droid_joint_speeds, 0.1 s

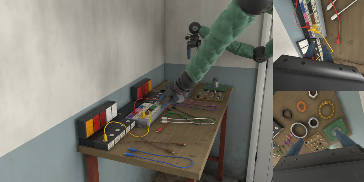R joints 50 5 -36 79 34 -116 39, 887 5 255, 0 0 -100, 0 -100 0, 110. L joints 5 97 -49 115 4 -30 -10, 581 695 143, 68 19 -71, -73 18 -66, 28. Torso joints 900. Camera -274 1626 604, 71 -64 -30, -67 -74 -3

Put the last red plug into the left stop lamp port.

[0.00, 0.00, 0.00, 0.00, 0.00, 0.00, 0.00, 0.00, -0.23, 0.18, -0.16, 0.06, -0.85, 0.09, -0.96, 0.74, -0.001]
